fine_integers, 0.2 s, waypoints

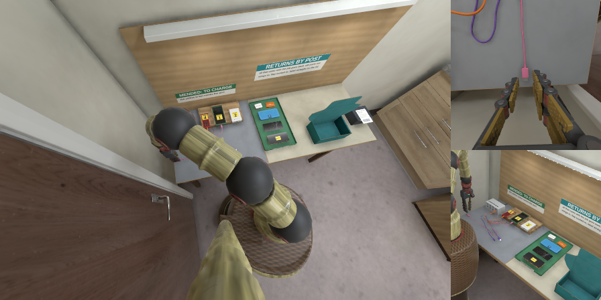R 311 568 70, 0 0 -100, -94 -34 1, 27. Base. Camera 31 209 1054, 36 4 -93, 14 -99 1
31067,56792,7004,25666,-18014,-11,2662,0,0,0

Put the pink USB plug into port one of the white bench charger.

31292,56215,6462,25667,-18016,-15,2362,-6,-5,0
